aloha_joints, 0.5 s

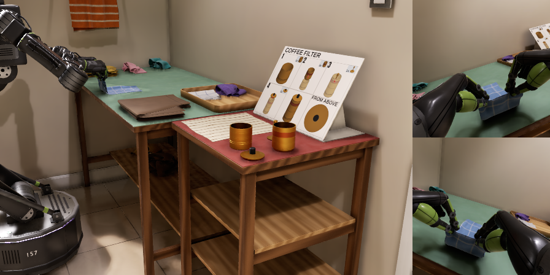R joints 45 33 -80 125 -12 -68 98, 440 17 865, 39 46 -80, 90 0 43, 0, tips 13 39 125, 23 49 125, 4 49 126, -10 43 56, -22 42 51. L joints 43 57 -78 131 -12 -52 104, 442 99 863, 40 -45 -80, -90 -1 -44, 0, tips 15 -41 126, 27 -50 126, 7 -52 127, -10 -42 56, -22 -42 51. Torso joints 379. Base. Camera -53 -2078 1243, 43 85 -31, 89 -46 -1
[0.755, 0.988, -1.359, 2.292, -0.215, -0.913, 1.812, 0.00, 0.015, -0.041, 0.126, 0.027, -0.050, 0.126, 0.007, -0.052, 0.127, -0.010, -0.042, 0.056, -0.022, -0.042, 0.051, 0.779, 0.582, -1.390, 2.189, -0.213, -1.185, 1.712, 0.00, 0.013, 0.039, 0.125, 0.023, 0.049, 0.125, 0.004, 0.049, 0.126, -0.010, 0.043, 0.056, -0.022, 0.042, 0.051, 0.379, 0.000, 0.000, 0.000]

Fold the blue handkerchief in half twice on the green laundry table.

[1.099, 0.913, -1.388, 2.075, 0.500, -0.871, 1.558, 0.00, 0.017, -0.065, 0.117, 0.021, -0.039, 0.121, 0.005, -0.039, 0.120, -0.011, -0.043, 0.056, -0.021, -0.042, 0.051, 0.991, 0.532, -1.265, 1.980, 0.379, -1.141, 1.558, 0.00, 0.016, 0.061, 0.117, 0.020, 0.039, 0.121, 0.005, 0.039, 0.121, -0.010, 0.043, 0.055, -0.021, 0.041, 0.052, 0.379, 0.000, 0.000, 0.000]
